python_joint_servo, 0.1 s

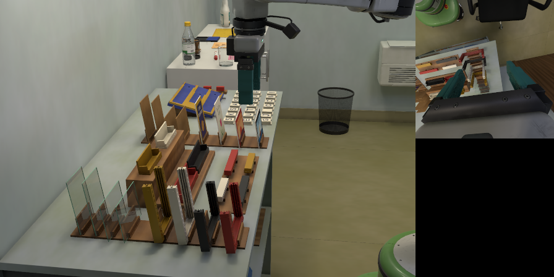R joints -118 88 81 84 -87 -98 35, 468 510 423, 0 0 -100, 0 100 0, 94. Torso joints 558. Base. Camera 288 1670 778, 21 -91 -37, -98 -22 -3
arm.servo_j([-2.067, 1.536, 1.421, 1.458, -1.519, -1.715, 0.614])
arm.gripper.move(0.094)
torso.move(0.558)
base.move(0.000, 0.000, 0.000)

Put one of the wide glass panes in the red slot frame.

base.move(0.036, 0.030, 0.000)
